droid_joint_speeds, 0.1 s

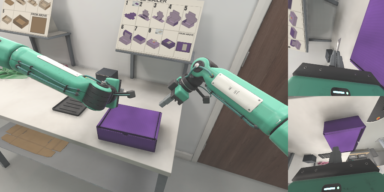R joints 98 40 -90 83 -57 74 -56, 666 -138 165, -4 57 -82, -99 -10 -2, 0. L joints 111 23 -114 112 36 -78 18, 679 59 169, 90 6 -43, -43 -4 -90, 0. Torso joints 480. Base. Camera 172 -194 521, 80 23 -55, 31 -95 7

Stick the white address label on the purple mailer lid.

[0.02, -0.01, 0.01, -0.01, 0.01, 0.02, 0.01, 1.00, 0.01, -0.53, 0.17, 0.15, 0.25, -0.58, 0.36, 1.00, -0.013, 0.000, 0.000, 0.00]
